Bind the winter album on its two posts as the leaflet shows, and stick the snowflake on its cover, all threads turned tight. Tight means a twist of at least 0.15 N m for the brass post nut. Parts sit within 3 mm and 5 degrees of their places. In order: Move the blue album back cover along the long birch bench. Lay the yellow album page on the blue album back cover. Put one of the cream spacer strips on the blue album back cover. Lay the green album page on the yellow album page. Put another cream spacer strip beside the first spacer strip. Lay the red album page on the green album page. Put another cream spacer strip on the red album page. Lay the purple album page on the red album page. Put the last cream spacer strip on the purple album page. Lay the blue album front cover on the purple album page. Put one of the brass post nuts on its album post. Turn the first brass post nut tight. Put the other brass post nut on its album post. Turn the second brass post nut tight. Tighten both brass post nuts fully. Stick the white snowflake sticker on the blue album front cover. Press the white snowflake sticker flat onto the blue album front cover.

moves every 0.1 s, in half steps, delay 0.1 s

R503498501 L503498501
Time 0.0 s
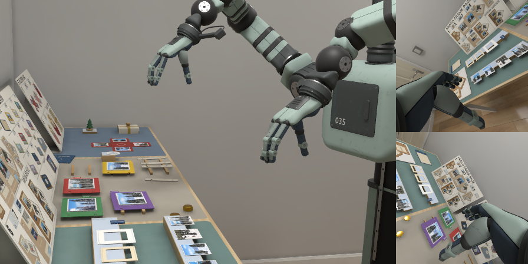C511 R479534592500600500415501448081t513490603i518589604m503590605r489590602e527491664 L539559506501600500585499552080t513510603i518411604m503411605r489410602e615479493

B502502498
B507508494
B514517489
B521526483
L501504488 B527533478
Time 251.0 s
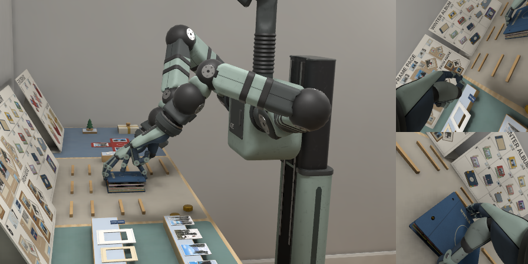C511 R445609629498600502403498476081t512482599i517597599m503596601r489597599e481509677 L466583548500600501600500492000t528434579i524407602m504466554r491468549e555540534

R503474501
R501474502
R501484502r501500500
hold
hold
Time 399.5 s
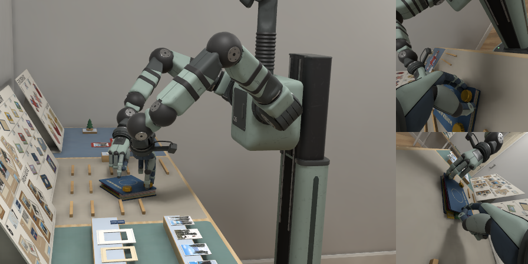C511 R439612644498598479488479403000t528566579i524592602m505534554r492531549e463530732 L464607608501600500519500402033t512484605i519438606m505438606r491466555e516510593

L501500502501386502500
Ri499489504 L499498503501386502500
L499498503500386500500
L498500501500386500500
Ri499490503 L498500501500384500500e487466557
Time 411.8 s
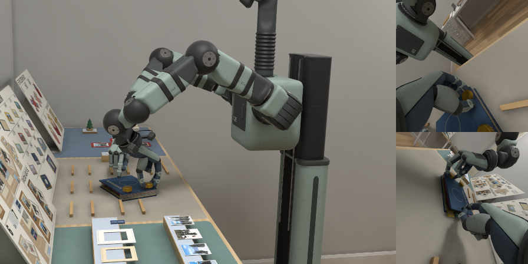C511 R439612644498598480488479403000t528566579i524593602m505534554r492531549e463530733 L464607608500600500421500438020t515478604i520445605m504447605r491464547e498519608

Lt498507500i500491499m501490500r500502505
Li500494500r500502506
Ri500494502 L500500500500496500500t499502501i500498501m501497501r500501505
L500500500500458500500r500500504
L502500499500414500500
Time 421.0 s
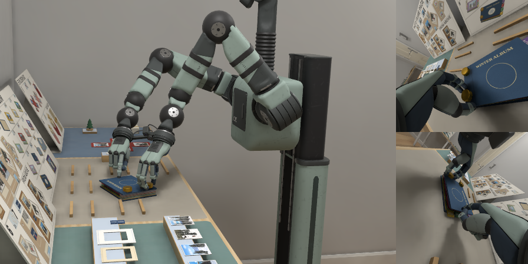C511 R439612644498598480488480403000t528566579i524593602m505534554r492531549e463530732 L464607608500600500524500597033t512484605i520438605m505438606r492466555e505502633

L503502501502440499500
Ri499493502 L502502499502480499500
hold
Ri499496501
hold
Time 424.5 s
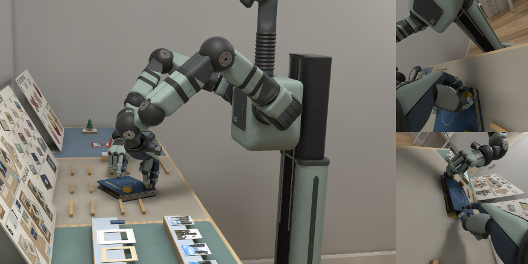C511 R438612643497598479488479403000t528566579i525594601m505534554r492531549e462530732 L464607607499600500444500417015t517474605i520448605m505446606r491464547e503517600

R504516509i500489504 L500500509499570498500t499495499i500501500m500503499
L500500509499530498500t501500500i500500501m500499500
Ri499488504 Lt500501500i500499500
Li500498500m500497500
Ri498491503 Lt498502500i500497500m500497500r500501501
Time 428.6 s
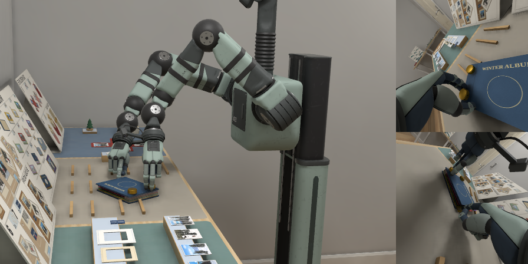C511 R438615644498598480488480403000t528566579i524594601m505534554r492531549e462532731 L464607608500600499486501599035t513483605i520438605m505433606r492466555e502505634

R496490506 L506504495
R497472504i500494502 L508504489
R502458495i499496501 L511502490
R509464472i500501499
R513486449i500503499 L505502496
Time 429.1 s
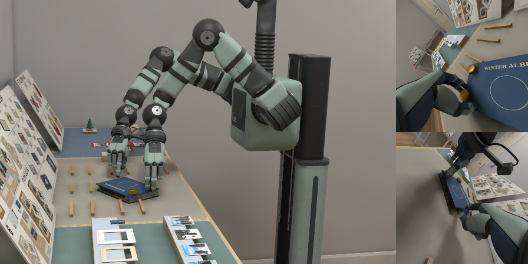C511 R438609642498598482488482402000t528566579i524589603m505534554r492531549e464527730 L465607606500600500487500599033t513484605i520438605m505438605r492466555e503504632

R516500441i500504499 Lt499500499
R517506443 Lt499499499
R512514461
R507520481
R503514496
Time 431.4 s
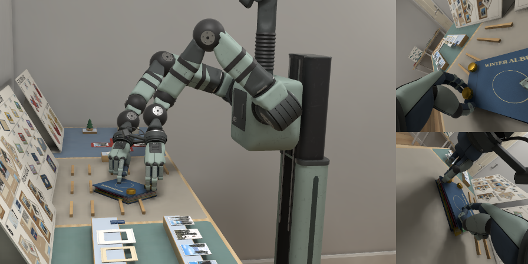C511 R441612630498598480488480403000t528566579i524593601m505534554r492531549e464532720 L465607606500600500487500599033t512483604i520437605m505438605r492466555e502504632

hold
R504510498
Ri500499500
hold
Ri500498501
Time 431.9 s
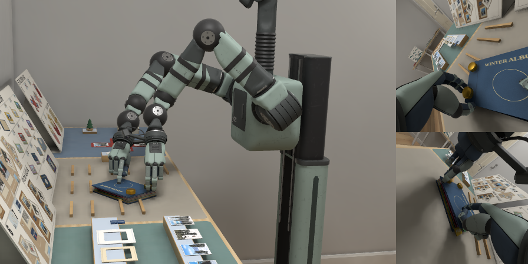C511 R441612630498598480488480403000t528566579i524594601m505534554r492531549e464532720 L465607606500600500487500599033t512483604i520437605m505438605r492466555e502504632

Ri500498501
R503510501
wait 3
R504512498
hold
R503510501
R503510501
hold
R504512500
hold
hold
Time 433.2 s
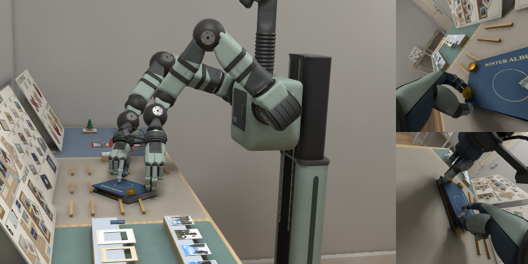C511 R441612630498598480488480403000t528566579i524595601m505534554r492531549e464532720 L465607606500600500487500599033t512483604i520437605m505438605r492466555e502504632

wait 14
Ri500497501
hold
hold
Ri500498501
hold
hold
hold
hold
hold
hold
hold
hold
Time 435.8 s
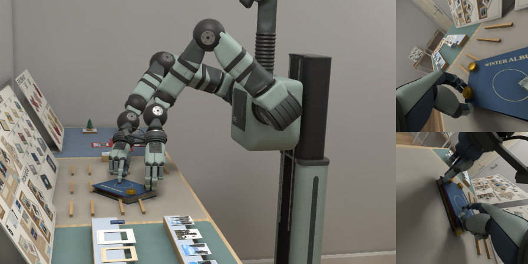C511 R441612630498598480488480403000t528566579i524594601m505534554r492531549e464532720 L465607606500600500487500599033t512483604i520437605m505438605r492466555e502504632

hold
hold
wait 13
R502512499
hold
hold
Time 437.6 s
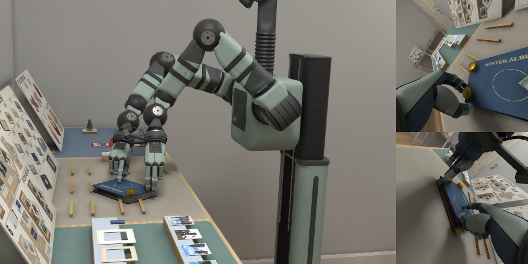C511 R441612630498598480488480403000t528566579i525594601m505534554r492531549e464532720 L465607606500600500487500599033t512483604i520437605m505438605r492466555e502504632

R504512500
hold
hold
hold
hold
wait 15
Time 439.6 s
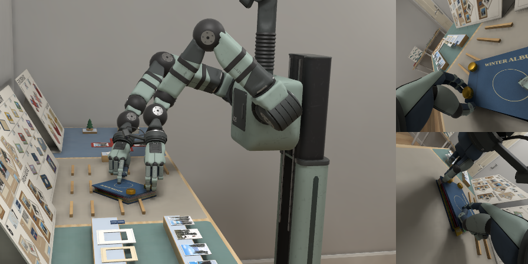C511 R441612630498598480488480403000t528566579i524594601m505534554r492531549e464532720 L465607606500600500487500599033t512483604i520437605m505438605r492466555e502504632

hold
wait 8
L496500495
L489498492i500502500m500502500
Lt500496501i500505500m500505500
Lt500492501i500508500m500508500
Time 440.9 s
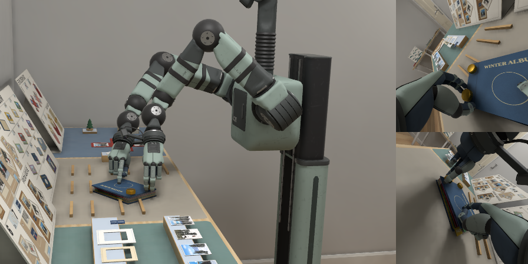C511 R441612630498598480488480403000t528566579i525594601m505534554r492531549e464532720 L464607605500600500487500599030t512482604i520439605m505440605r492466555e502505632

Lt500490500i500510500m500505500
Lt500495500i500505500m500505500
Lt500495500i500505500m500505500
Lt500492498i499505499m500504499
Lt502476491i497512496m500511495r500500498
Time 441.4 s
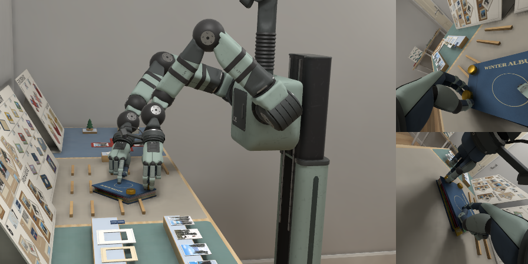C511 R441612630498598480488480403000t528566579i524594601m505534554r492531549e464532720 L464607605500600500487500599015t512475605i521447606m505447606r492466555e502505632

L500504500503508501500t505465482i496519492m500517491
L499504498501544502500t504468484i497516493r500500497
L500502496500584500500t504471486m499514494
R504510498 L499500498500604500500t504471486i498514494m497513494r500500498e538468460
L499498498501606502500t504473488i497513496m498512495r500500498
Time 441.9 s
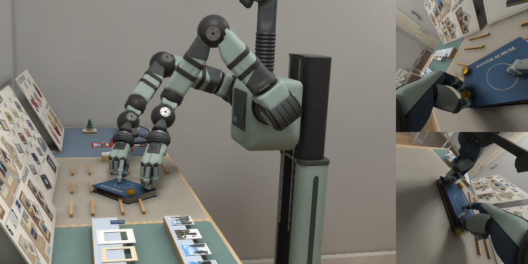C511 R441612630498598480488480403000t528566579i524594601m505534554r492531549e464532720 L464607605500600501536499593009t512472604i520451604m505450604r492466552e507500628

L501498497499604503500t504477491i497510497m500510496r500500498
L501500497499602503500t503482493i498507498m501508497r500500498e553486411
L501500497500598500500t500485495i499505498m500507497r500500498e554494410
R504512500 L500500496500592500500t499489497i499503499m501505498r500499498
L498500496501592502500t498491498m501504499r500499498
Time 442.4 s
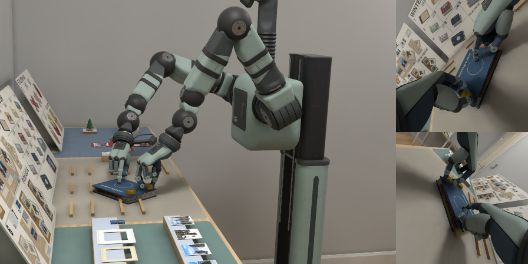C511 R441612630498598480488480403000t528566579i524594601m505534554r492531549e464532720 L464607605500600500595500530009t515472604i521451605m504449605r492466549e521497606

L498500496501594502500t498492498i498503499
R502512499 L499500498501598502500t498492498i498503499r500499499
L499500498500606500500t498493498i498502499m501503499r500499500
L499500498500608500500t498493498m501502499r500500501
L499500498498608501500t498493498r500500502
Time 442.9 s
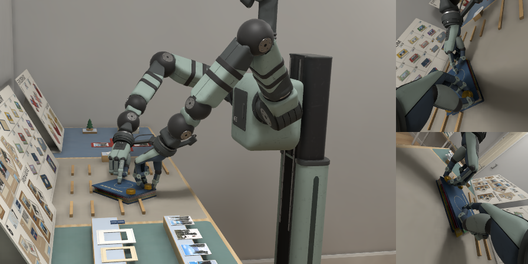C511 R441612630498598480488480403000t528566579i525594601m505534554r492531549e464532720 L464607605499600501577501436013t516475605i520450605m505448605r492465548e529506588

L500502496498602501500t497492498i499504500
L500502496500580500500t497487496i499505499m500506498
L498504496499556498500t498483494i499507498m500509497r500500499
L499504498499546498500t498485495m500509497
L499504498499544498500r500499498
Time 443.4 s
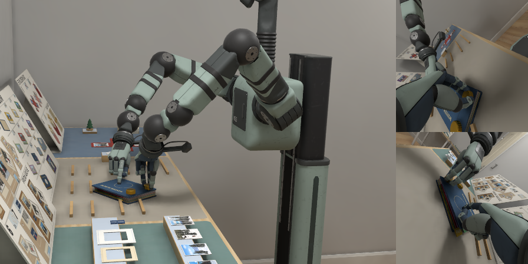C511 R441612630498598480488480403000t528566579i525595601m505534554r492531549e464532720 L464607605499600501530501405011t517472604i521450606m505448606r492465549e520511588

L497502499499544498500i498506498
L496500497500544500500t497488496m500507497
L497500499500544500500i499505498
L497500499499544498500t497490497m500507497
L497500499497544499500t497489497i499507498
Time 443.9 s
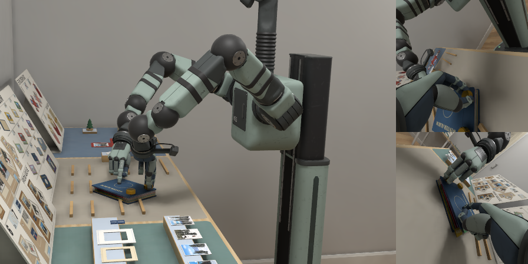C511 R441612630498598480488480403000t528566579i525595601m505534554r492531549e464532719 L464607605499600501491501400011t517472604i521449605m505448606r492464547e512515592

L497500499497544499500t497487496m500508497
L497500499497544499500i498508498
Ri500498501 L497500499498544501500t497489496i498506498m500507497
L497500499498544501500t497491497i498505498m500505498
Ri500497501 L497500499497544499500t497494498i499503499m500504499
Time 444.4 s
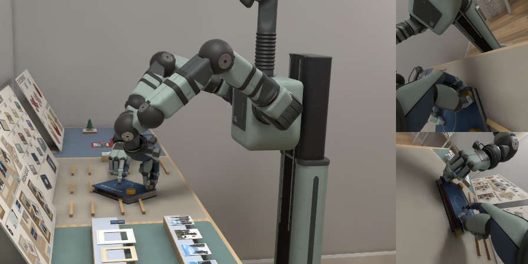C511 R441612630498598480488480403000t528566579i525595601m505534554r492531549e464532720 L464607605499600502453501412010t517472605i521450605m505449605r492464547e505518597

L497500499497544499500r500501501
L497500499497544499500t497492498i499504499m500505498
L498500501498544501500
R503514501 L498500501498538501500
R503512501 L498500501497524499500t497493498
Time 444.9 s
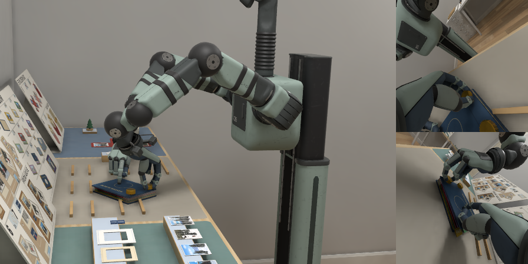C511 R441612630498598480488480403000t528566579i525595600m505534554r492531549e464532720 L464607605499600502423501436011t516472605i521449605m505448605r492465548e499520605

R504512503 Lm500504499
Lt497494498i499503499r500500501
hold
Lr500500501
Lt497493498i499504499r500500501
Lt497490497i498505499m500506498
Lt497489497i498506499r500500499
Lr500499498
Lt497490497i499505499
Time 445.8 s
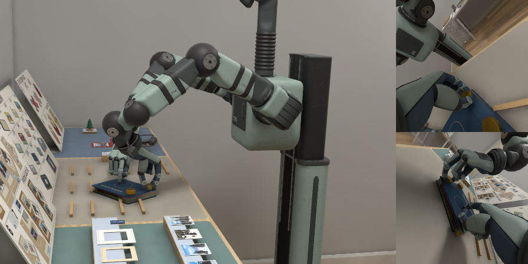C511 R441612630498598480488480403000t528566579i525595600m505534554r492531549e464532720 L464607605500600502421501439010t516472605i520450606m504449606r492464549e498520605

Lt497492498i499503499m501504499
Lt497494498
Lt497495498i499502499m501503499r500501502
Lt497496499
Lm500503499r500501503
Lt497494498
Lm500504498
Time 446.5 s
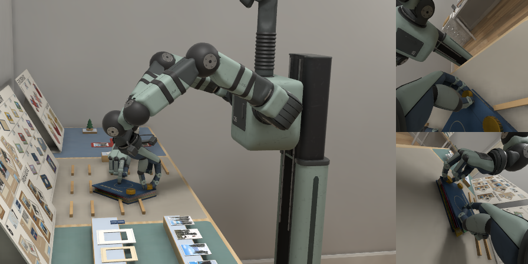C511 R441612630498598480488480403000t528566579i525594601m505534554r492531549e464532720 L464607605499600501421500439012t516473605i520449605m505447606r492465551e498520606

Lt497495498
Lt497492498i499504499m500506498
Lt498488496i499506498m500508497r500500499
Lt498482494i499509497m500511496r500500498
Lt498482494i498510497
L500500500t498484494i498508497r500499498
Lt498486495i498507498m499508497r500499498
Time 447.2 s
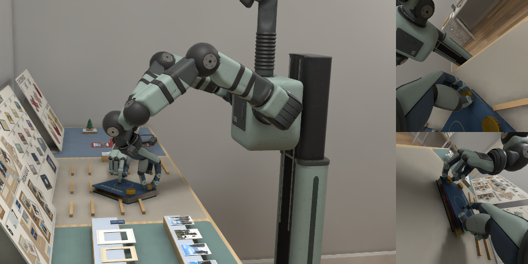C511 R441612630498598480488480403000t528566579i525595600m505534554r492531549e464532720 L464607605500600501421501439009t517471605i520450605m506448606r492465549e498520606

Lt497489496i499505498m499507497
Lt497491497i499504499m500506497
Lt496493498i499504499m500506497
Lt497492498
Lt497490497i499505499m500506498
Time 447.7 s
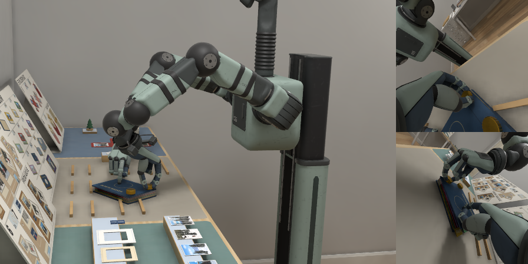C511 R441612630498598480488480403000t528566579i525594600m505534554r492531549e464532720 L464607605500600501421501439011t516472605i520449605m505448606r492464547e498520606

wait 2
Lt497492498i499504499m500505498
Lt497493498i499503499m500504498
Lt497495498r500501501
Li499502500r500501502
Lm500504499r500501503
Lt498490497i499505498m500506498
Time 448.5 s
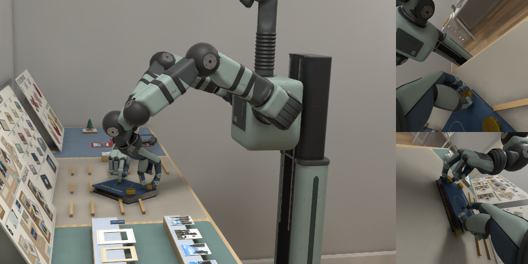C511 R441612630498598480488480403000t528566579i525594600m505534554r492531549e464532720 L464607605500600502421501439012t515473605i521449606m505448606r492465549e498520606

Lt499487496i498507497m500507497r500499500
Li498506498r500499498
Lt498486496i498506499m500508497
Lt499484495i498507498m500509497r500500498
hold
Lt498486495i499506498m500508497
Lt497490497i499504499m500506497r500499499
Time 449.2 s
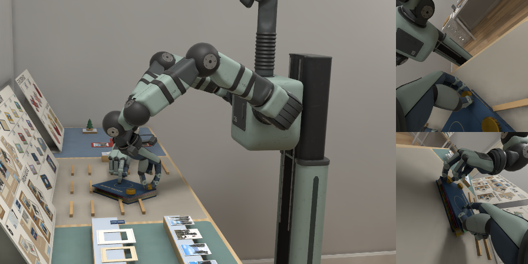C511 R441612630498598480488480403000t528566579i525594601m505534554r492531549e464532720 L464607605500600501421501439010t516472605i520450605m505448606r492464547e498520606

Lt497493498m500505498
Lt497494498i499503499m500504498r500500501
Lt497495498i500502499r500501502
Lt497496499i500502500m500504499r500502503
Lt497495499m500504499r500501503
Lt498490497i499505499m500506498
Lr500499499
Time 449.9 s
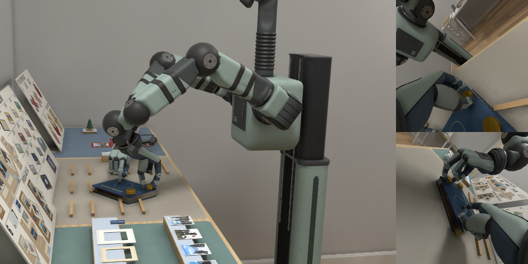C511 R441612630498598480488480403000t528566579i525594600m505534554r492531549e464532720 L464607605500600501421501439012t515473605i521449606m505448606r492465551e498520606

Lt498492498i499504499m500505498
Lt498494498i499503499r500500499
Lt497495499m500504499r500501501
Lt497496499i499502500r500501502
hold
Lm500503499r500500502
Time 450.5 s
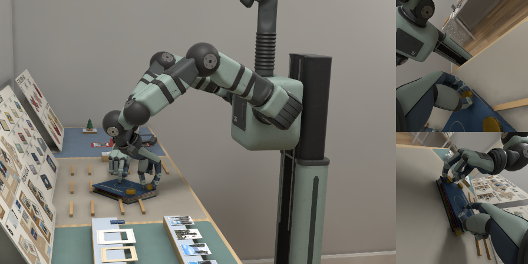C511 R441612630498598480488480403000t528566579i525594600m505534554r492531549e464532720 L464607605500600501421501439013t515474605i521449606m505448606r492465551e498520606

hold
Lt498496499i499502499
R503512501 Lr500500501
hold
Lt497496499r500501501
Lt497495498i499503499
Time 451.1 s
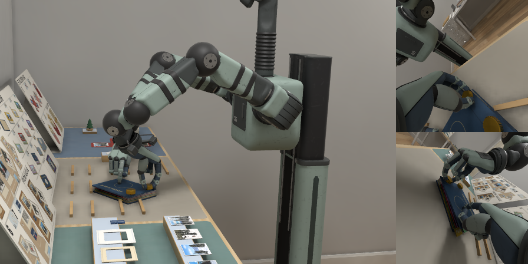C511 R441612630498598480488480403000t528566579i525594601m505534554r492531549e464532720 L464607605499600501421500439014t515474605i521448605m505447606r492466553e498520606

Lt497494498i499504499m500505498
Lt497493498i499505499r500500499
Lt498496499i499503500m500503499r500499500
Lt499500500i499500500m500501500r500500501
Lt498502500i499498500m500499500r500500502
Lt498503500i500496500m501498500
Lt497504500i500495500m501497499r500500501
Lt498506500i499493500m501494499r500500501
Lt499507499i499492499m500492499
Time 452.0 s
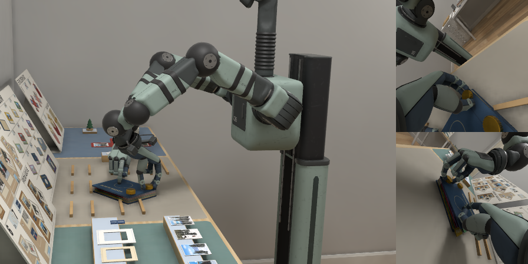C511 R441612630498598480488480403000t528566579i525594601m505534554r492531549e464532720 L464607605500600501421500439022t514478605i521443606m505443606r492466555e498520606

Lt499506499
Lm500497500
Li500499500
hold
hold
hold
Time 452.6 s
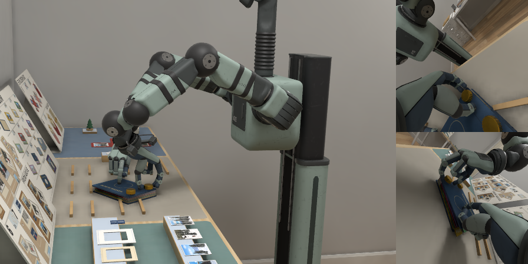C511 R441612630498598480488480403000t528566579i525594601m505534554r492531549e464532720 L464607605500600501421500439036t513485604i520436605m506436605r492466555e498520606

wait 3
R503510501
hold
R503512501
hold
Ri499499501
hold
hold
L500500500500454500500
Ri500497501 L500500500500406500500
L504498498503386501500
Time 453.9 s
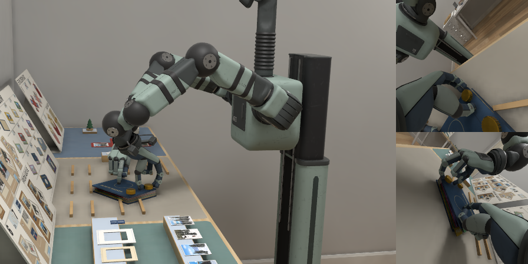C511 R441612630498598480488480403000t528566579i524596600m505534554r492531549e464532720 L464607605500600500436500423036t513485604i520436605m506436605r492466555e503518599

L504498498503386501500
Ri500499501 L501498502502386499500e577470448
Ri500499501 L499498503502386499500
Ri500497502 L500498500502386499500
L500500500502386499500
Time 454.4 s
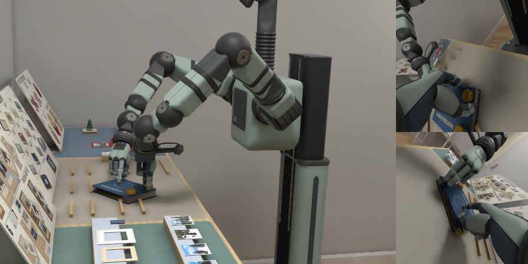C511 R441612630498598480488480403000t528566579i524596600m505534554r492531549e464532720 L464607605500600501535501406036t513485604i520436605m506436605r492466555e523510587

L500500500500386500500
R504512503 L500500500500386500500
Ri500498501 L500500500500388500500
Ri500499500 L498500501502390499500
L498498501500398500500e470476552
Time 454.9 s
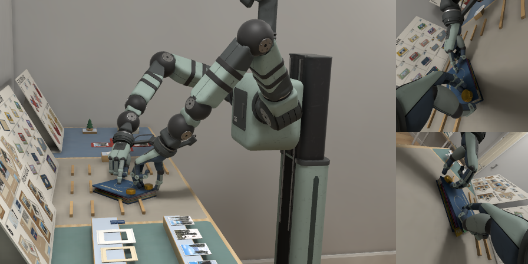C511 R441612630498598480488480403000t528566579i524595601m505534554r492531549e464532720 L464608605500600501598500482036t513485604i520436605m506436605r492466555e528501593

L498498501500406500500e458482560
R503512501i500497501 L500498500500410500500
L500500500502410499500
Ri500497501 L499500503502410499500
Ri500498501 L498500501500402500500
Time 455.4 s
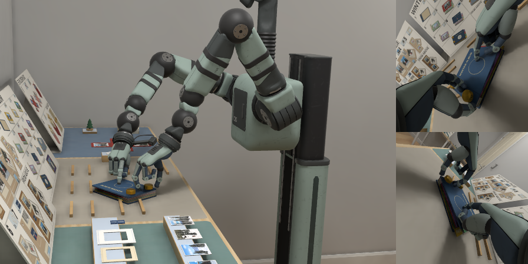C511 R441612630498598480488480403000t528566579i525595600m505534554r492531549e464533720 L464607605500600501579499561036t513485604i520436605m506436605r492466555e514497616

L499500498500392500500
Ri499497502 L502500499502386499500
L502500499502386499500
L500500500500418500500
L502502499500462500500
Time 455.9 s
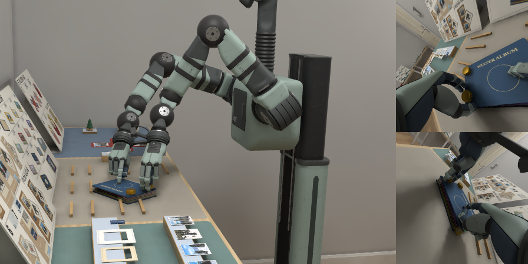C511 R441612630498598480488480403000t528566579i524595601m505534554r492531549e464532720 L464607605500600501495499600036t513485604i520436605m506436605r492466555e502504632

hold
hold
Ri500497501
hold
hold
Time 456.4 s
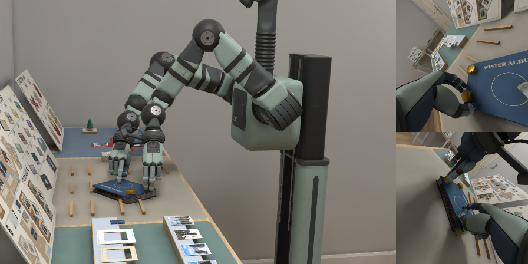C511 R441612630498598480488479403000t528566579i524595601m505534554r492531549e464532720 L464607605500600501487499599036t513485604i520436605m506436605r492466555e502505632

hold
L501500497
R504512500
hold
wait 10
R503510501
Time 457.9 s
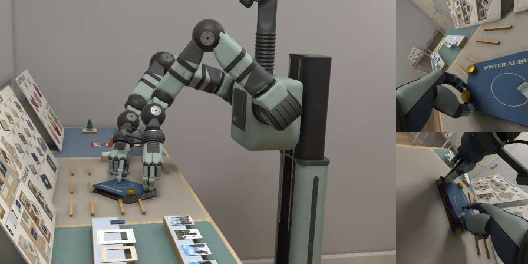C511 R441612630498598480488480403000t528566579i524595601m505534554r492531549e464532720 L464607605500600501487499599036t513485604i520436605m506436605r492466555e502505632

hold
R504512498
hold
hold
hold
R503512501
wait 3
Lm500501500
Lt500496500i500503500m500504500
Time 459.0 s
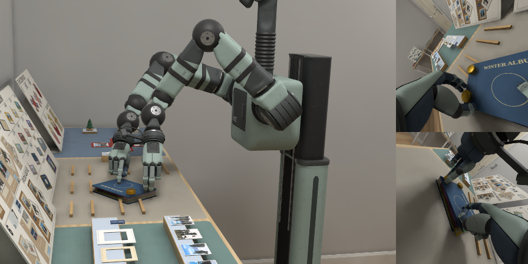C511 R441612630498598480488480403000t528566579i524594601m505534554r492531549e464532720 L464607605500600501487499599036t513485604i520436605m506436605r492466555e502505632

Lt500493500i500507500m500508500
Lt500490500i500510500m500510500
Lt500489500i500511500m500511500
Lt500491500m500506500
L499502498t500497500i500505500m500506499
